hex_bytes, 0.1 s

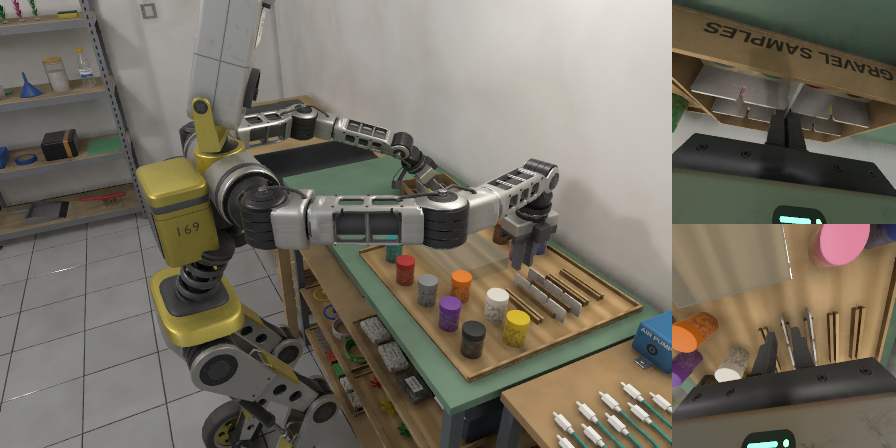R 383 628 853, 0 100 0, 92 0 39, 21. L 277 669 1288, 56 81 18, -30 0 95, 2. Base. Camera 705, -2 51 86, 100 5 0

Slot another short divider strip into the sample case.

800800800800800800CF5800800800800800800FF1800800800
